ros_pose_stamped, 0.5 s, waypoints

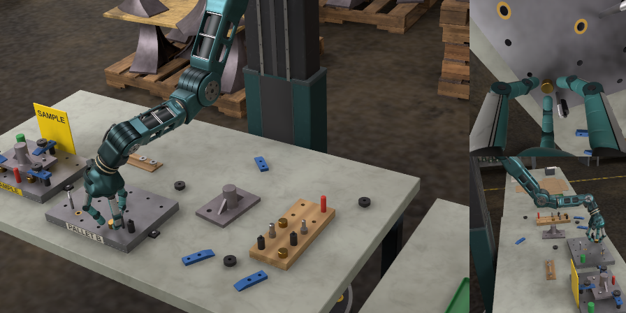R 563 -109 49, 0 0 -100, -55 83 0, 35, tips 0 -25 152, 22 13 152, -22 13 153. Base. Camera 1520 1020 1080, -68 -51 -52, -56 82 -8
pose: {position: {x: 0.5633, y: -0.1093, z: 0.0487}, orientation: {x: 0.289, y: -0.957, z: 0.000, w: 0.001}}
gripper: {position: 0.0349}
thumb: {thumb_x: 0.0000, thumb_y: -0.0255, thumb_z: 0.1520}
index: {index_x: 0.0225, index_y: 0.0130, index_z: 0.1520}
middle: {middle_x: -0.0223, middle_y: 0.0129, middle_z: 0.1526}
base: {forward: 0.0000, left: 0.0000, turn_left: 0.000}

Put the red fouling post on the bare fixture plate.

pose: {position: {x: 0.5395, y: -0.0769, z: 0.1149}, orientation: {x: 0.314, y: -0.949, z: -0.003, w: -0.001}}
thumb: {thumb_x: 0.0000, thumb_y: -0.0247, thumb_z: 0.1520}
index: {index_x: 0.0225, index_y: 0.0133, index_z: 0.1520}
middle: {middle_x: -0.0227, middle_y: 0.0130, middle_z: 0.1527}
